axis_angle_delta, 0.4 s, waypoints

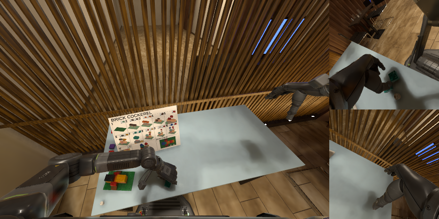R 394 -470 444, 0 0 -100, 100 0 0, 96, tips 15 -12 123, 21 106 124, 4 106 125, -13 107 122, -28 104 102. L 209 -21 63, 0 0 -100, 34 94 0, 25, tips 15 -19 124, 15 -74 125, 7 -43 74, -10 -40 66, -21 -39 59. Base. Head 0 46. Camera 71 -3 759, 70 0 -72, 0 -100 0

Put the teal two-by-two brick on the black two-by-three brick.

right position: 0.0 0.0 0.0
left position: -0.8 0.0 -3.3; rotation: -0.02 -0.16 -0.99 0.6; gripper: 2.5; thumb: 0.0 -0.1 0.0; index: 0.0 0.0 0.0; middle: 0.0 0.0 -0.1; ring: 0.0 0.0 0.0; little: 0.1 0.0 -0.1
base: 0.0 0.0 0.0
head: -0.1 0.0
